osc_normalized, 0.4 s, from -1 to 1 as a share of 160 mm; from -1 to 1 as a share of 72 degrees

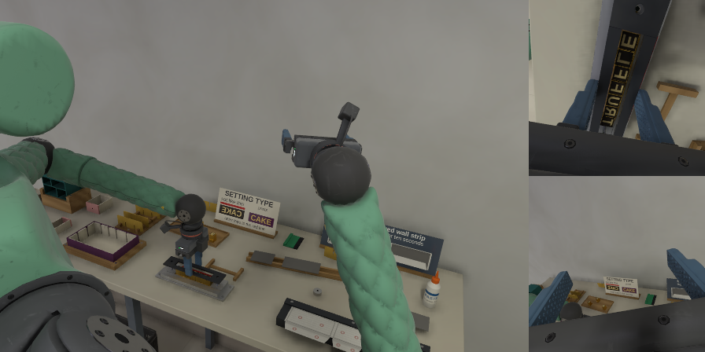R 618 -66 592, 64 77 -7, 76 -64 -5, 110. L 571 320 62, 1 -1 -100, 92 39 0, 43. Camera 24 -533 859, 63 65 -43, 73 -68 4

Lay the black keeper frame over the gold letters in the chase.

[0.000, -0.001, 0.000, 0.000, 0.000, 0.000, -1.00, 0.002, -0.005, -0.049, 0.000, 0.000, 0.000, 0.39]
